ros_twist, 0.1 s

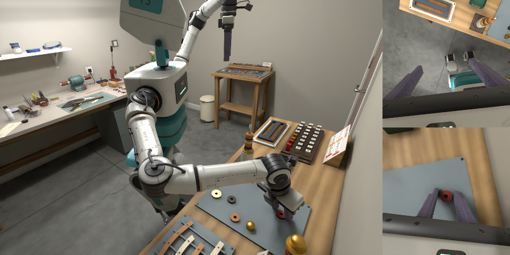R 566 -349 17, 27 26 -93, 69 -72 0, 41. L 337 160 439, 0 0 -100, 0 -100 0, 128. Base. Camera 389 -832 604, -22 85 -49, 97 22 -5

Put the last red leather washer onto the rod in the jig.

right_twist: {linear: {x: 0.000, y: 0.000, z: 0.000}, angular: {x: 0.00, y: 0.00, z: 0.00}}
right_gripper: {position: 0.001}
left_twist: {linear: {x: 0.000, y: 0.000, z: 0.000}, angular: {x: 0.00, y: 0.00, z: 0.00}}
left_gripper: {position: 0.128}
cmd_vel: {linear: {x: 0.000, y: 0.000}, angular: {z: 0.00}}
